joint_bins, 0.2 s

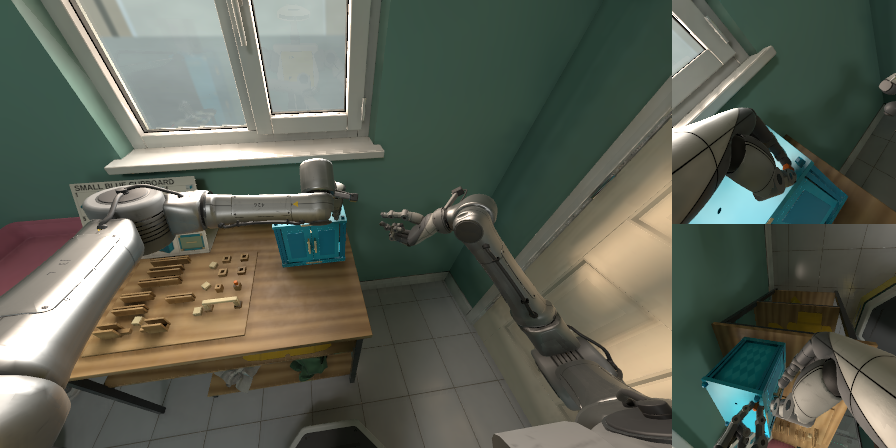R joints 16 40 -5 126 68 -77 165, 613 -215 256, 56 83 -3, -2 -3 -100, 7, tips 16 33 134, 17 68 136, 7 47 80, -11 43 71. L joints 78 29 -79 98 42 -67 74, 687 -80 232, 5 -2 -100, -93 36 -6, 0, tips 17 -39 133, 17 -60 135, 7 -49 68, -11 -46 60. Torso joints 751. Base. Head -7 42. Camera 137 -11 696, 73 -9 -67, -12 -99 0

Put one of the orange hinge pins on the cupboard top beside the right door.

128 128 128 128 128 128 128 19 128 128 128 128 128 128 128 128 128 128 128 128 128 128 128 127 128 128 127 0 127 147 136 124 108 138 128 128 128 128 128 128 128 128 128 128 128 128
